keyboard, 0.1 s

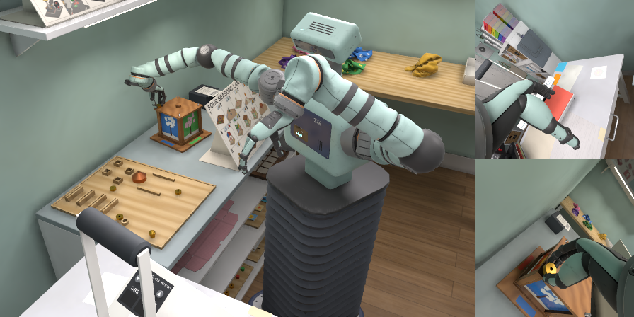R -344 864 1726, 0 100 0, 53 0 85, 18, tips 11 24 105, 20 55 105, 5 55 106. L 52 524 788, 0 100 0, 83 0 55, 81, tips 13 10 103, 18 -89 104, 3 -90 105. Base. Camera 1036, 0 55 83, 100 0 0

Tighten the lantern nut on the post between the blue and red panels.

R> z2 thumb 0 -1 0 middle 0 1 0 L> d1
